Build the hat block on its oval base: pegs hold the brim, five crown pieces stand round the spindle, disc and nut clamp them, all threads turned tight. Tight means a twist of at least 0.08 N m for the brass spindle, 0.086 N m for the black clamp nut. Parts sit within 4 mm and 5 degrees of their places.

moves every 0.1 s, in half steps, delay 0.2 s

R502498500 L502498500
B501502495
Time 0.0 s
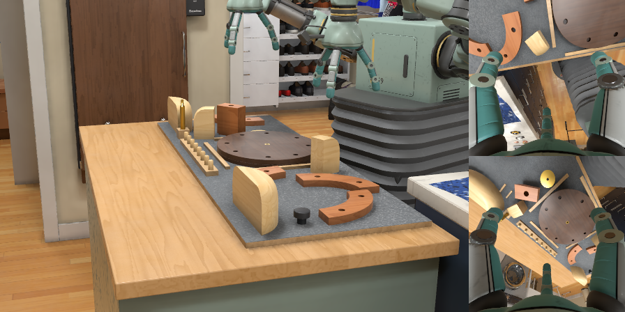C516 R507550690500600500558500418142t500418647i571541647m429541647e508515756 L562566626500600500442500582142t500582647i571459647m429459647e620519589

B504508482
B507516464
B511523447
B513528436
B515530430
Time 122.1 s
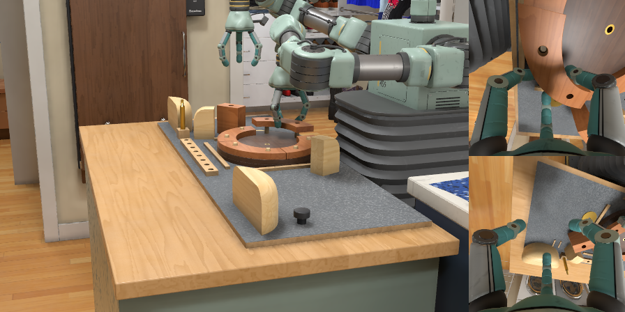C516 R504568751500600500503500400078t500453647i541524646m459523647e543530805 L535601690499600499445499417050t500540647i525484645m475484645e545555622

L502510498
L502510498
L502510496
L502510496
L502510496
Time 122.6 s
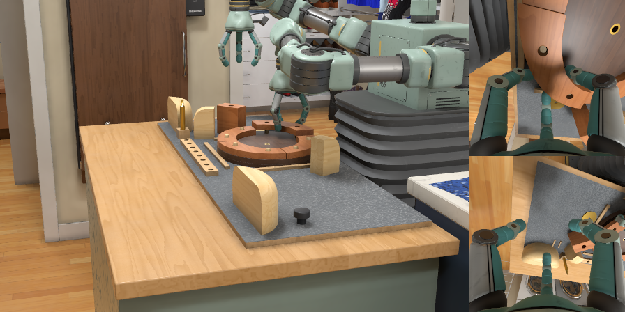C516 R504568751500600500503500400078t500453647i541524646m459523647e543530805 L535603690499600499445499417050t500540647i525484645m475484645e545556622

L502508498
L502506498
L502506500
hold
L504502498
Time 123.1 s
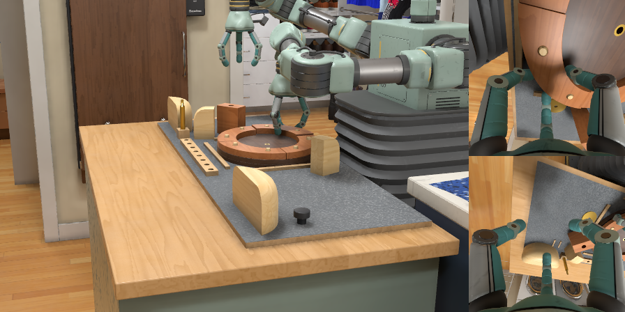C516 R504568751500600500503500400078t500453647i541524646m459523647e543530805 L535605690499600499445499417050t500540647i525484645m475484645e545558622

L504500498
hold
hold
Lt500484496i498505499m502505499
Lt500495499i500503500m500503500
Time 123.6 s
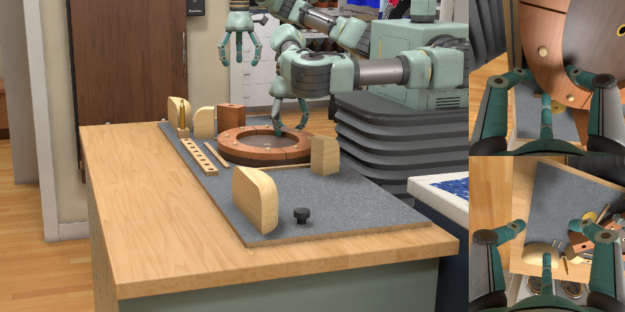C516 R504568751500600500503500400078t500453647i541524646m459523647e543530805 L535606690499600499445499417050t500540647i525484645m475484645e545558622

Lt500501500i501500500m499500500
Lt500502500i502500500m498500500
Lt500503500i504499500m496499500
Lt500504500i504499500m496498500
Lt500507500i512495501m488494501
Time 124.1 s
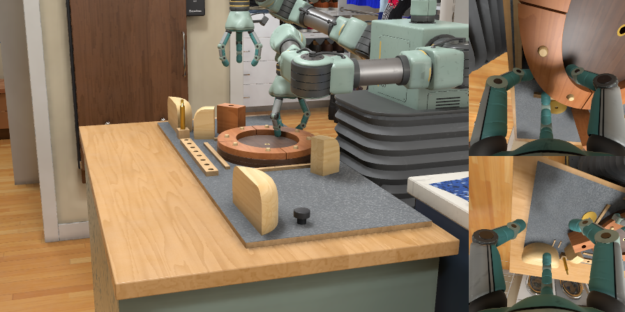C516 R504568751500600500503500400078t500453647i541524646m459523647e543530805 L535606690499600499445499417055t500543647i526482645m474483645e545558622

Lt500504500i511495501m489495501
Lt500499500
Li504498500
R502496496500498500500t500504500i496498500m504498500 L502494498m498499500
R495498489500482500500t500512500i490494500m510494500 L502478498
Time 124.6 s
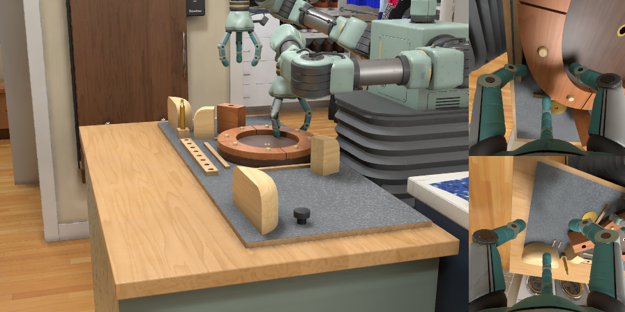C516 R504568751500600500503500400078t500453647i541524646m459523647e543530805 L535606690499600499445499417074t500547647i538478646m462478646e545559622

R488500481500460500500t500512500i490494500m510494500 L502460496
R475502465500430500500t500513500i490494500m510494500 L504452478
R466504454500406500500t500513500i490494500m511494500 L509452455
R459504444500390502500t500512500i490494500m511494500 L515454415
R458506439500380502500t500506500i491495500m505497500 L520450381
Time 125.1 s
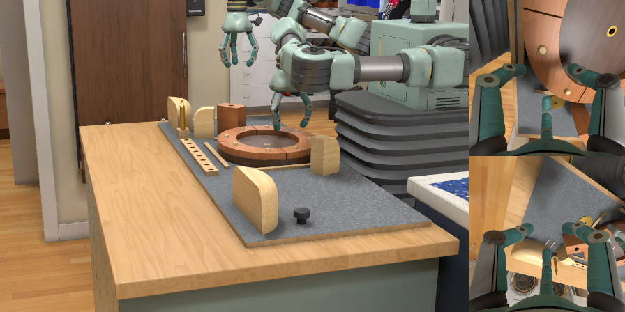C516 R501568748501600500527499404050t500469647i530517647m471517647e541529803 L535601688499600499445499417075t500546647i539477646m461477646e545555621

R456506439500376502500t500503500i495497500m505497500 L525448354
R456508439500376500500t500502499i499499499m502499499 L528448342e561474359
R456508441500376500500t500506497i495497497m507496497 L528448338e575472357
R456508441500376500500t500500499i499499500m501499500 L527450336
R456510441498374502500t500498501 L527450336
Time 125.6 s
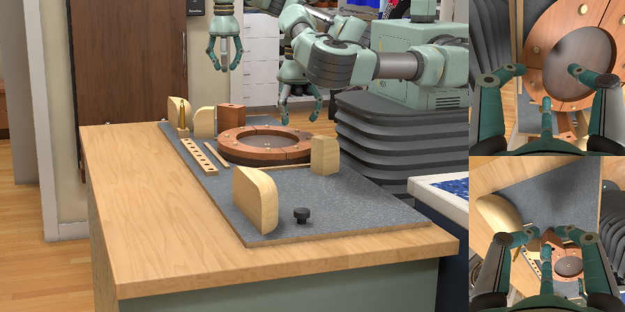C516 R492570735501600500590499456029t500478646i520512646m480512646e534525791 L539591663499600499445499417075t500546647i539477646m461477646e553549599

R456508439498374502500 L529452336
R456510439498374502500t500499501 L529452336
R456508439500376502500 L529452334500500498500
R456512441500376502500 L527452334
R454512441500376502500 L527452336
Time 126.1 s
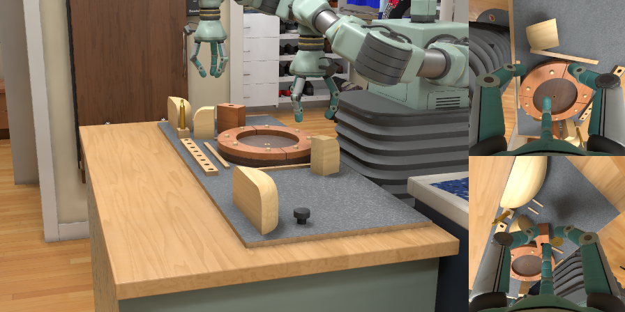C516 R481573722501600500587499550028t500478647i519511646m481511647e527522775 L545581626499600500445499417075t500546647i539477646m461477646e579540567

R454514443498374500500 L528454338
R454514443498374500500 L526456340
R456516443498376500500 L525460352
R457518443498378502500 L521464369
R461520448498388502500 L518472399
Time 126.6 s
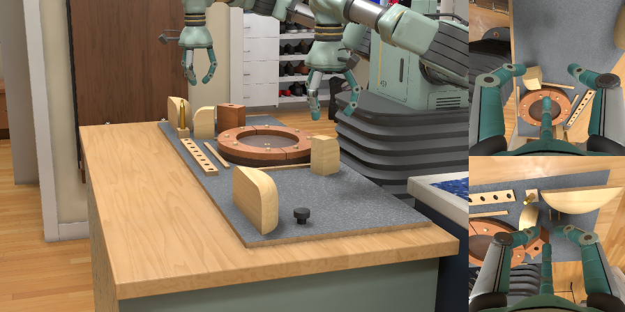C516 R472576711501600500525500597028t500478647i519511646m481511647e523522762 L550573595500600500445500417075t500546647i539477646m461477646e601535556

R464522456500402502500 L513478427
R473524469500424502500 L508486459
R482522480500446502500
R491514491
R498508498500486500500 L502496502
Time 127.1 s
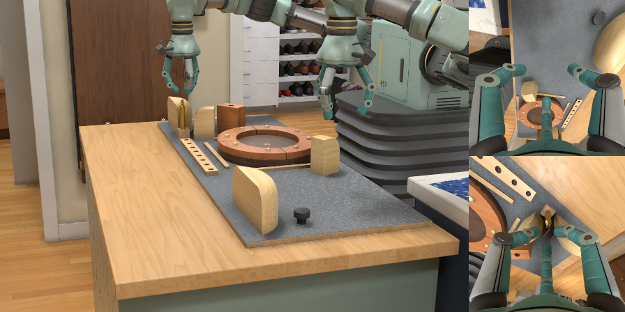C516 R464581700501600500453500588028t500478647i519511646m481511647e519525745 L553568577500600500445500417075t500546647i539477646m461477646e615533552

hold
hold
hold
hold
hold
L501496506
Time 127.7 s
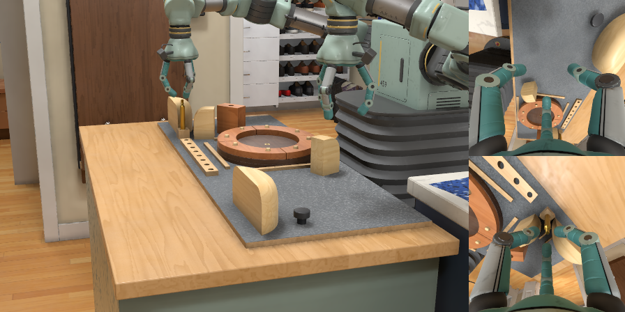C516 R464582700501600500447500585028t500478647i519511646m481511647e519526744 L553568577500600500445500417075t500546647i539477646m461477646e615533552

R501498506 L501496508
hold
hold
R504498504
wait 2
R504506502498500502500
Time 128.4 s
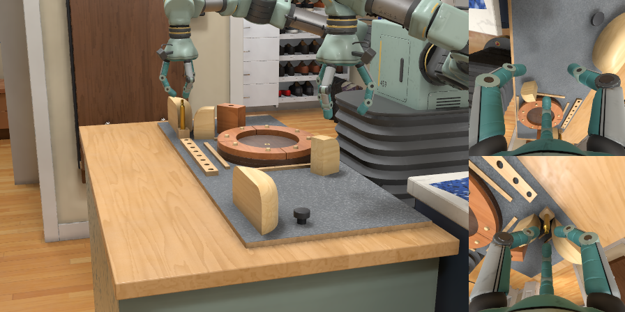C516 R464582700501600500448500585028t500478647i519511646m481511647e519526744 L553568577500600500445500417075t500546647i539477646m461477646e614532552

R506516503
R506532503
R504544504
R502556504
R502562502
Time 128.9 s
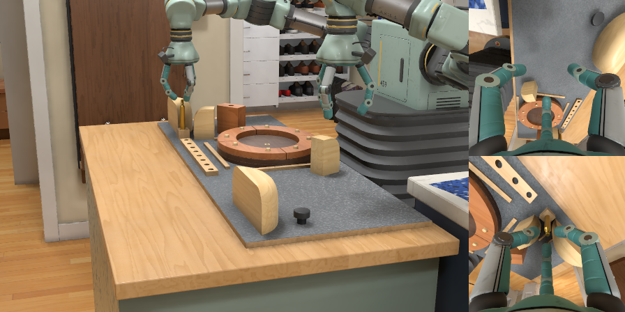C516 R464585700500600500447500585028t500478647i519511646m481511647e519527746 L553568577500600500445500417075t500546647i539477646m461477646e614532552

R502562502
R504558502
R504544502
R504530502t500505500i497498500m504498500
R504516502i496498500
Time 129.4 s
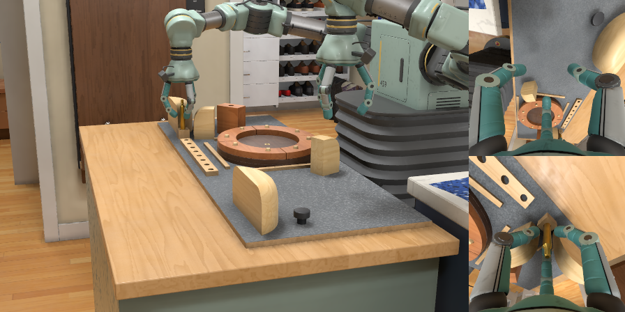C516 R464598700500600500447500585028t500478647i519511646m481511647e517534748 L553568577500600500445500417075t500546647i539477646m461477646e614532552

Rt500505500i496498500m505498500
R502500502500500502500t500505500i496498500m505497500
Rt500505500i496498500m505497500
Rt500505500i496498500m505497500
Rt500505500i496498500m505497500
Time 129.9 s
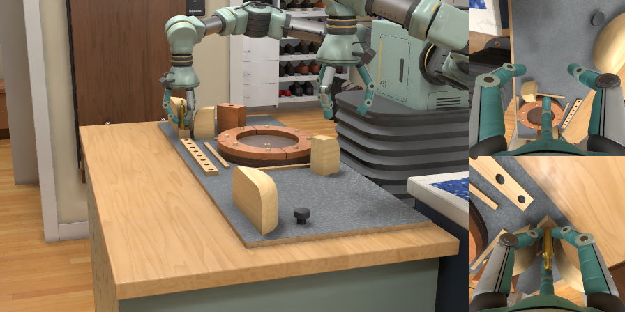C516 R464601700500600500448500585016t500485647i515508647m487508647e516537749 L553568577500600500445500417075t500546647i539477646m461477646e615532552

Rt500503498i497498498m503498498
Rt500507496i491495495m509495494
Rt500511493i485491491m515491490
R504496502t500513493i484491490m516491489
R504482502m516491490
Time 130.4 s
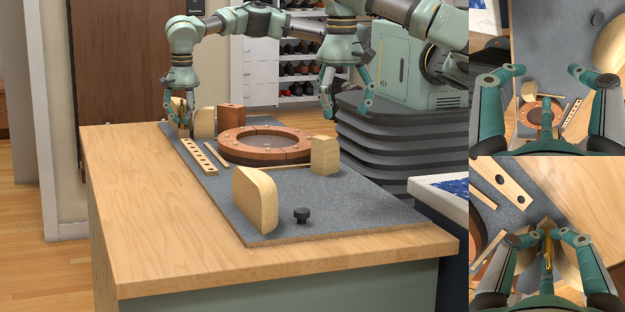C516 R464601700499600500448500585010t500488646i512507646m490506646e516537749 L553568577500600500445500417075t500546647i539477646m461477646e615532552

R504466502
R502450502
R504442502
R508428499500496500500
R515416493500490500500
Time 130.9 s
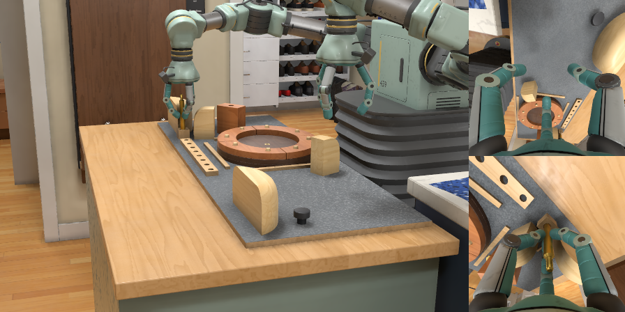C516 R464597700499600500448500585008t500489646i512507646m490506646e517534749 L553568577500600500445500417075t500546647i539477646m461477646e615532552

R530412483500478500500
R545416472500464500500
R566432460500446500500
R581448450500432500500
R592468441500422500500
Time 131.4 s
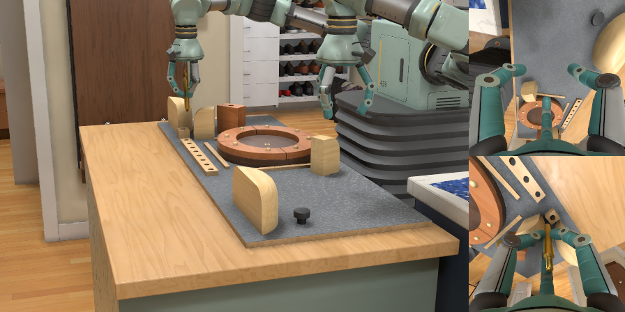C516 R470579696499600500434500575008t500489646i512507646m490506646e520523747 L553568577500600500445500417075t500546647i539477646m461477646e615532552

R597484437500418500500
R599498438500416498500
R599508438500418498500
R599516438500418498500
R597524437500418500500
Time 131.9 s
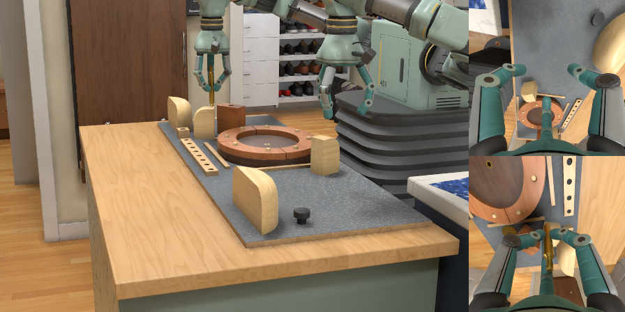C516 R489576683499600500404500527008t500489646i512507646m490506646e522518747 L553568577500600500445500417075t500546647i539477646m461477646e614532552

R597530439500418500500
R597536439500418498500
R595540439500420498500
R590546443500424498500
R579546450500434500500
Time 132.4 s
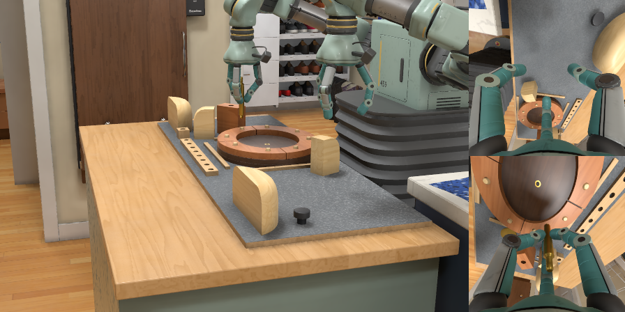C516 R509583670500600500405500469008t500489646i512507646m490506646e522519740 L553568577500600500445500417075t500546647i539477646m461477646e614532552

R567546459500444500500
R545542474500462500500
R527538487500478498500
R512524497t500511494i485490490m516493490
R506512501
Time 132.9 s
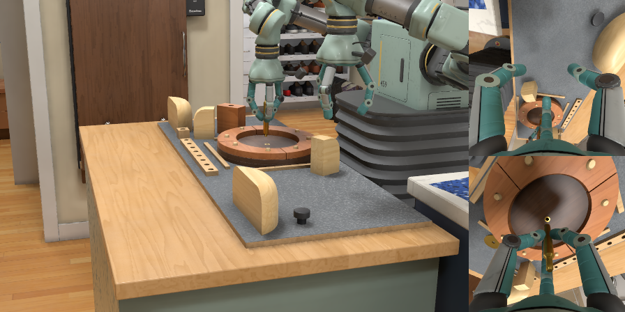C516 R521592662500600501422500438008t500489646i512507646m490506646e521522732 L553568577500600500445500417075t500546647i539477646m461477646e614532552

hold
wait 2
R502498504496500502500
R499500506492500501500
R499504508492500501500
R499508506
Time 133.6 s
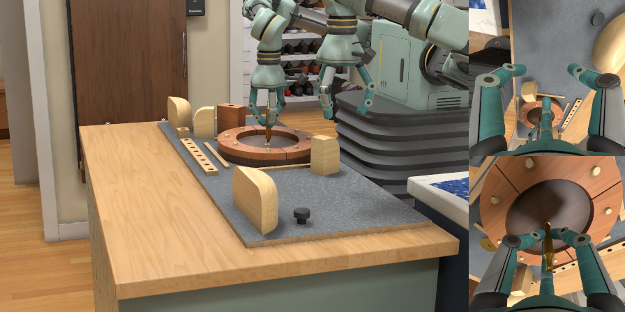C516 R522595662500600501423501436008t500489646i512507646m490506646e520524731 L553568577500600500445500417075t500546647i539477646m461477646e614532552

R502512504
R502512502
R502510502 L502498502
hold
hold
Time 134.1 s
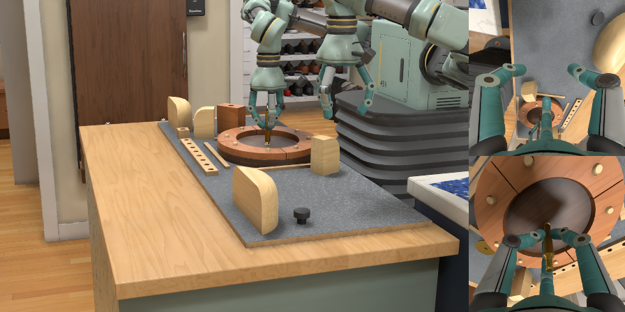C516 R521597662500600497423498436008t500489646i512507646m490506646e519526734 L553568577500600500445500417075t500546647i539477646m461477646e614532552

R502496502
hold
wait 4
R504498502498546500500t500512494i484490490m516492491
R504498502500594500500
R504498502500634500500i483490489m516491490
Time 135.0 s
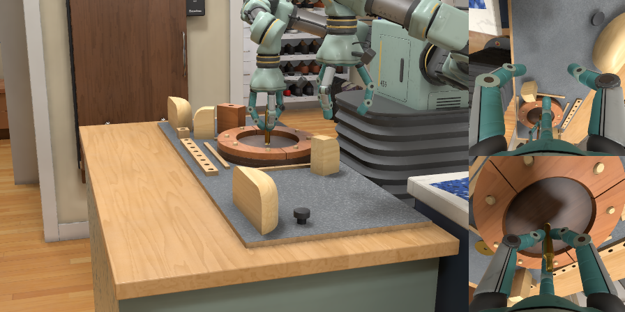C516 R521597662500600497423498436008t500489646i512506646m490506646e519526734 L553568577500600500445500417075t500546647i539477646m461477646e614532552

R502498502500646500500
R502498502500648502500
R502498502500650502500
R502498502500650500500
R500498502500650500500e495522491
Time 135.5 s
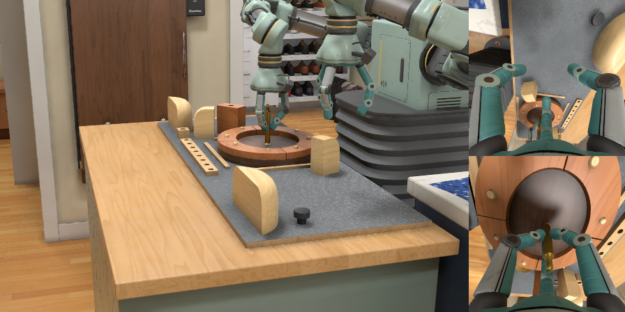C516 R522597662497600498402498522008t500489646i512506646m490506646e519528733 L553568577500600500445500417075t500546647i539477646m461477646e614532552

R500498502500650500500
R500498504500650502500
R500498504500650502500
R500498504500650502500
R500498504500650500500e493534493
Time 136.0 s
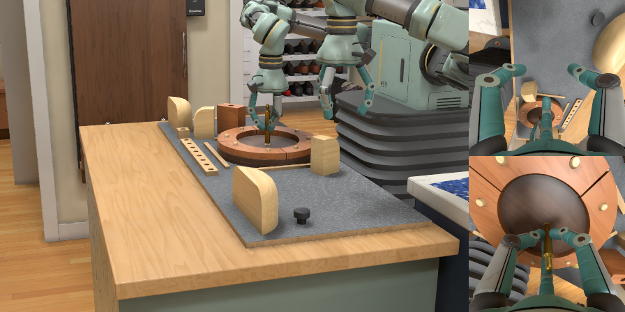C516 R522597662497600501461498592008t500488646i512506646m490505646e518532732 L553568577500600500445500417075t500546647i539477646m461477646e614532552

R499498506500650500500
R501498506500650500500
R501498506500650500500
R501498506500650500500
R501498506500650498500
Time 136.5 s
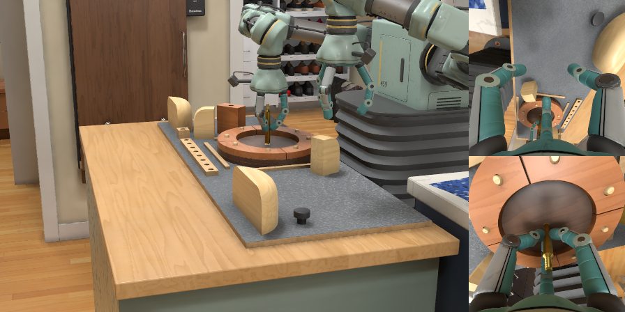C516 R522597662499600503561498579008t500488646i512506646m490505646e517537731 L553568577500600500445500417075t500546647i539477646m461477646e614532552

R501498506500650498500t500514493i484491490m517493490
R503498506502650498500
R503498506502650498500
R503498506502650500500e496548500
R505498507500650500500
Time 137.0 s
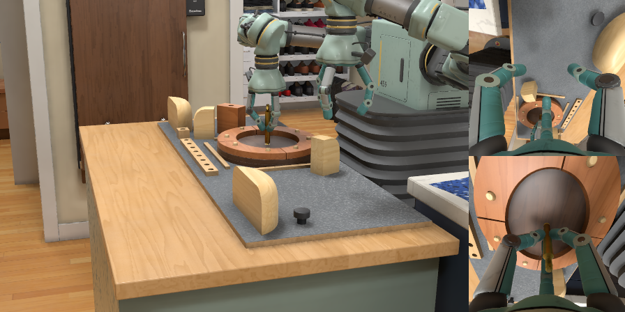C516 R521597662503600501597498475008t500489646i511506646m490505646e516545731 L553568577500600500445500417075t500546647i539477646m461477646e614532552

R505498507500648500500
R505498507500648498500
R506498505500640498500t500510495i488492493m513494493
R506500505500600498500t500503499i496497498m505498498
R506498503500544500500t500499500i501500500m499500500
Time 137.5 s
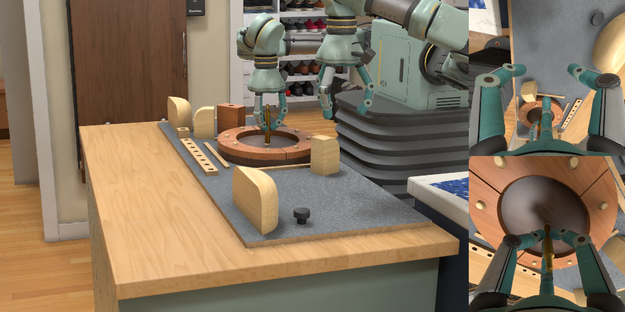C516 R521597662503600499536498407008t500489646i512507646m490506646e515553732 L553568577500600500445500417075t500546647i539477646m461477646e614532552

R504500502500470500500t500498500i502501500m498501500
R504500502500410500500t500496500i502501500m497501500
R502498502500374500500t500496500i503502500m497501500
R502498502500358500500t500494500i503502500m496503499
R502496502500356502500
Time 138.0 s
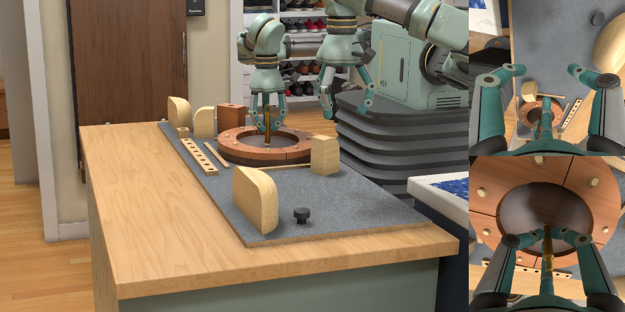C516 R521598662503600499523498403015t500486646i514508646m486508647e515553732 L553568577500600500445500417075t500546647i539477646m461477646e614532552

R502496502500354502500i502501500m498502500
R502496502498354500500e503468492
R502496502500354500500
R500498502498356500500
R502498502498356500500
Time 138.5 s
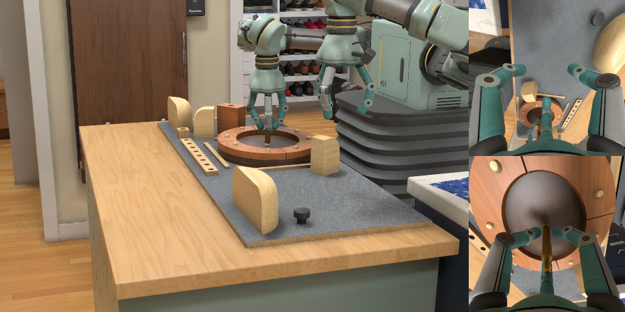C516 R522597662502600501595498469024t500481646i517510646m483510646e516545731 L553568577500600500445500417075t500546647i539477646m461477646e614532552

R502498502498356500500
R502496502500354500500
R502498502500354502500
R502498502500354500500 L502496502
R502498502498354500500
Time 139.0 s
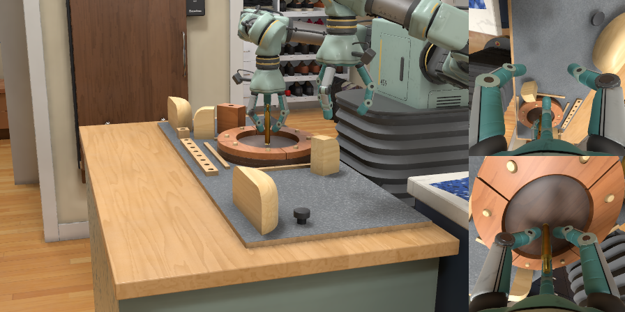C516 R521598662500600503576498565024t500480646i517510646m482510647e517537731 L553568577500600500445500417075t500546647i539477646m461477646e614532552

R502496502498354498500e504486500
R502496502498356500500
R502498504500356500500
R502498504500356500500
R502498502500354500500
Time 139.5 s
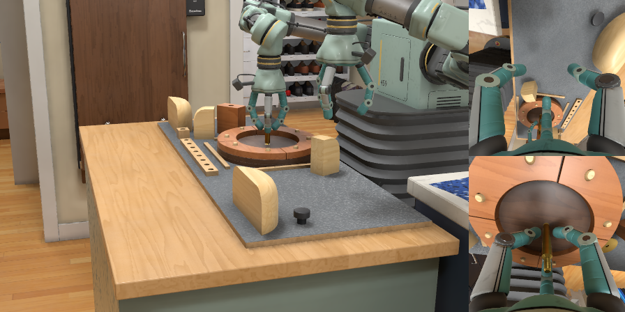C516 R521598662499600501494498600024t500480646i517510646m482510647e517534732 L553568577500600500445500417075t500546647i539477646m461477646e614532552

R502498502500354498500
R500496502500354498500
R500496502500354498500
R500496502498354500500
R502498502500354500500
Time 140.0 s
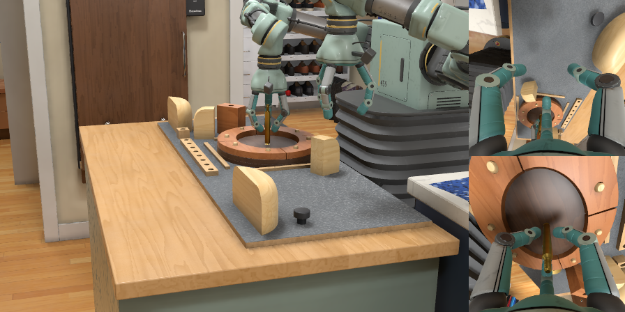C516 R521598662499600500411499546024t500480646i517510646m482510647e519529732 L553568577500600500445500417075t500546647i539477646m461477646e614532552

R502498502500356500500t500504500i497498500m503498500
R502498502500356500500t500505500i496498500m504497500
R500498502500364500500t500505500i496498500m504497500
R502498502500402500500t500505500i496498500m504497500
R502498502500448500500t500505500i496498500m505498500
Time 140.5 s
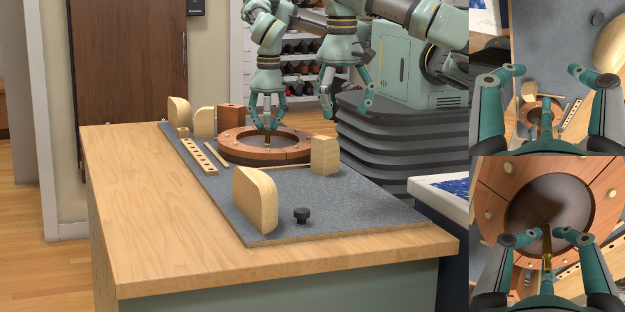C516 R521597662499600499414499448019t500484647i515509646m485509647e520526732 L553568577500600500445500417075t500546647i539477646m461477646e614532552

Rt500499500i496498500m505498500
Rt500499500i501500500m503499500
R502498502500502500500t500507497i494496496m507496496
Rt500513494i487492492m513493491
hold
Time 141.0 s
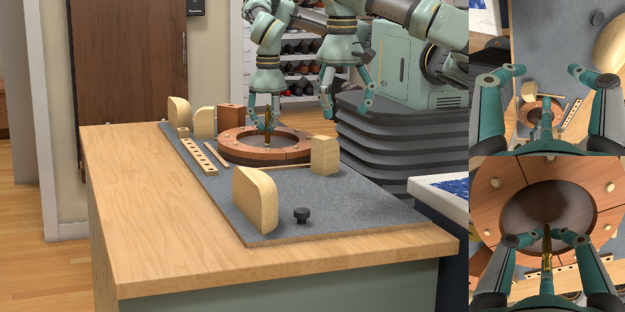C516 R521597662500600499444499417012t500486647i512507647m489506648e520525732 L553568577500600500445500417075t500546647i539477646m461477646e614532552

hold
R502496502500550500500t500510495m512493493
R502496502500598500500e496514498
R502496502500640500500t500511495i487492493
R502496502500652500500i486492492m514492492
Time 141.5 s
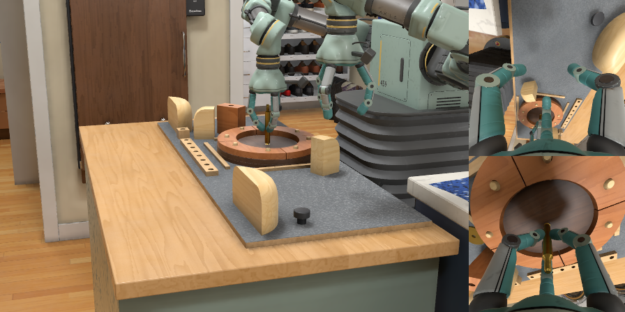C516 R521598662500600499434499425009t500488646i511507646m490506646e520525732 L553568577500600500445500417075t500546647i539477646m461477646e614532552

R502496502500656500500t500513494i485491491m515491491
R500496502500658500500t500514492i483490489m517490489
R500496502500658502500
R500498502500658502500m517491489e492526497
R500496502500658502500
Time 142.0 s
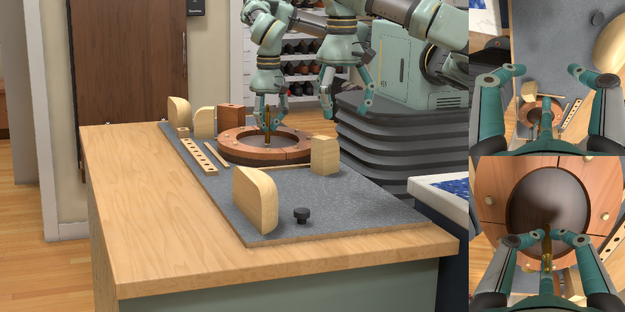C516 R521598662500600500402500522008t500488647i511507646m490506646e519528732 L553568577500600500445500417075t500546647i539477646m461477646e614532552

R500496502500658500500
R500496502500658500500
R500496504500656500500
R500496504500656502500
R500496504500658502500
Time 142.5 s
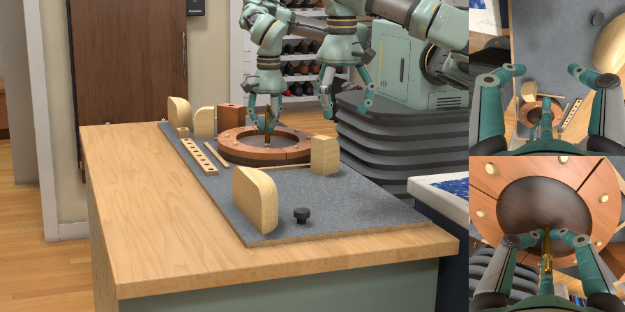C516 R521598662500600501476499597008t500488646i511507646m490506646e518533732 L553568577500600500445500417075t500546647i539477646m461477646e614532552

R500496504500658502500
R500496504500658500500e494534497
R500496504500658500500
R500496504500658500500
R502496504500658500500
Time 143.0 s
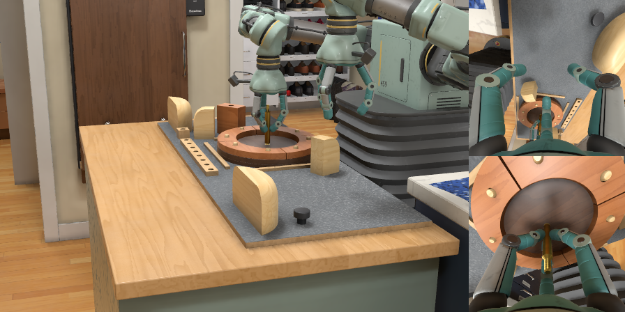C516 R521598662500600501576499565008t500488646i511507646m490506646e517537732 L553568577500600500445500417075t500546647i539477646m461477646e614532552

R502496504500656500500
R502496504500656500500e494544495
R502496504500656500500
R502496504500658500500
R502496504500658500500
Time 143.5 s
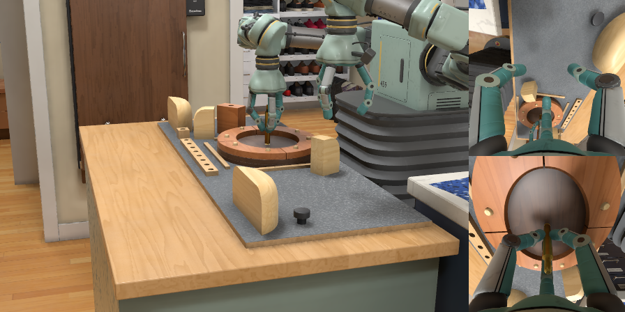C516 R521598662501600500592499460008t500488646i511507646m490506646e516545732 L553568577500600500445500417075t500546647i539477646m461477646e614532552

R502496504500658500500
R502496504500648500500t500510495i487493493m513493492
R502496502500604500500t500504499i495497498m505498498
R502496502500546500500t500499500i501500500m499500500
R502498502500470500500t500498500i501501500m498501500
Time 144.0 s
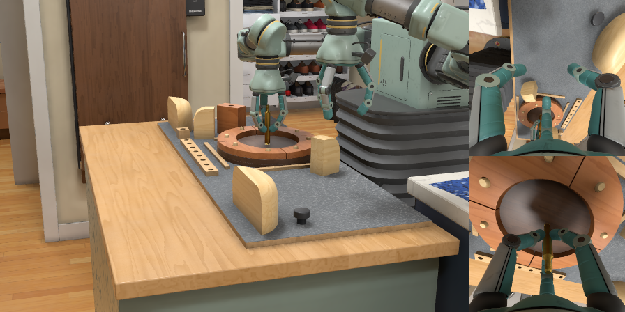C516 R521598662500600499500499400009t500488646i511508646m490507646e515555731 L553568577500600500445500417075t500546647i539477646m461477646e614532552

R504498502500412500500t500497499i502502499m497501499
R502498502500374500500t500496499i503502499m497502499
R502496502500358500500t500495500i505502500m495503500
R502498502500354500500i503501501
R502498502500354500500e502470498
